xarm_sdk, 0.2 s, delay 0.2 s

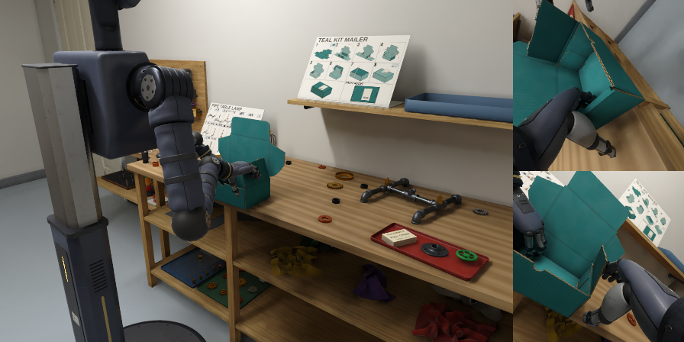R 446 -118 886, 49 1 -87, 87 4 49, 78, tips 15 0 124, 21 93 126, 4 93 125, -13 94 122, -28 95 107. L 528 118 802, 28 12 -95, -17 98 8, 93, tips 15 8 124, 21 -100 126, 4 -101 125, -13 -102 122, -28 -100 105. Base. Camera -461 -1004 1381, 70 64 -33, 67 -74 -1
right.set_servo_cartesian([446.2, -117.9, 886.3, 150.8, 0.7, 92.5])
right.set_gripper_position(691)
right.move_thumb(15.2, 0.1, 124.3)
right.move_index(20.6, 93.0, 125.5)
right.move_middle(4.1, 93.3, 125.3)
right.move_ring(-12.5, 93.9, 121.9)
right.move_little(-27.6, 94.8, 107.1)
left.set_servo_cartesian([528.4, 118.3, 801.8, 175.4, 17.0, -171.3])
left.set_gripper_position(827)
left.move_thumb(14.7, 7.6, 124.3)
left.move_index(20.7, -100.3, 125.8)
left.move_middle(4.2, -101.4, 124.8)
left.move_ring(-12.7, -101.6, 121.7)
left.move_little(-27.7, -100.3, 104.5)
base.move(0.0, 0.0, 0.0)

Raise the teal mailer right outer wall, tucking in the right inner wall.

right.set_servo_cartesian([450.8, -113.3, 891.1, 163.0, 2.6, 106.1])
right.set_gripper_position(699)
right.move_thumb(15.3, -0.1, 124.2)
right.move_index(21.7, 93.8, 125.4)
right.move_ring(-12.6, 94.1, 121.9)
right.move_little(-27.8, 95.2, 107.0)
left.set_servo_cartesian([524.4, 126.8, 785.6, 171.7, 16.2, -172.7])
left.set_gripper_position(696)
left.move_thumb(14.8, 7.5, 124.3)
left.move_index(26.7, -84.0, 128.9)
left.move_middle(4.1, -101.5, 124.8)
left.move_ring(-12.7, -101.8, 121.6)
left.move_little(-27.7, -101.0, 104.2)
